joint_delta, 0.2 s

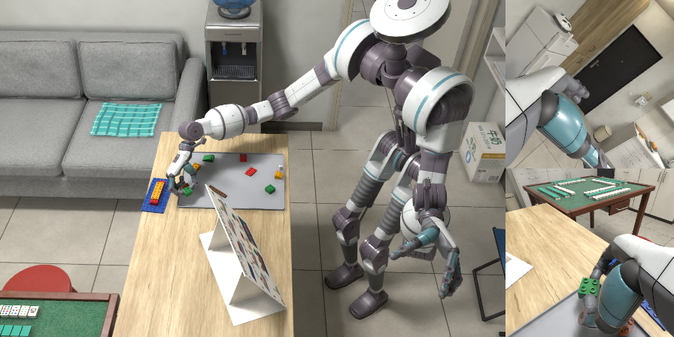R joints 33 35 -5 84 66 -62 2, 732 -356 52, -4 53 -85, 100 6 -1, 13, tips 24 34 133, 26 80 136, 9 54 84. L joints 31 17 35 138 -11 -78 94, 542 621 524, 96 21 -16, 22 -98 0, 119, tips 21 14 152, 30 -130 154, 6 -130 154. Torso joints 519. Base. Camera 1315 1076 1616, -39 -62 -68, -85 53 0

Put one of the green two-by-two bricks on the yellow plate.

R502486508508425535594487t500508497i501490496m500500497 Lt500500500i500500500m500500500 B500500500
